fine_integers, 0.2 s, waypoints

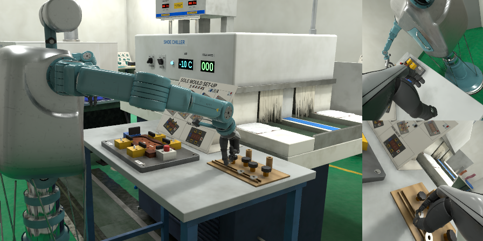R 538 -430 38, 0 0 -100, 94 34 0, 9, tips 16 29 124, 16 63 125, 6 44 71. L 315 321 153, 0 0 -100, 18 98 0, 64, tips 15 -7 124, 21 -87 126, 4 -86 125. Base. Camera -230 -1279 442, 54 81 -23, 83 -55 1
53765,-42958,3833,18067,25689,-16,950,1557,2906,12376,1596,6314,12478,646,4399,7063,31539,32099,15271,-2765,-31266,17,6439,1498,-694,12438,2114,-8662,12575,389,-8605,12524,0,0,0

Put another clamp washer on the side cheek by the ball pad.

53569,-41626,7733,17842,25846,-17,0,1572,3434,12242,1659,5757,12339,646,4399,6763,31519,32080,15303,-2765,-31270,16,6458,1504,-693,12439,2116,-8698,12575,395,-8574,12526,10,8,3
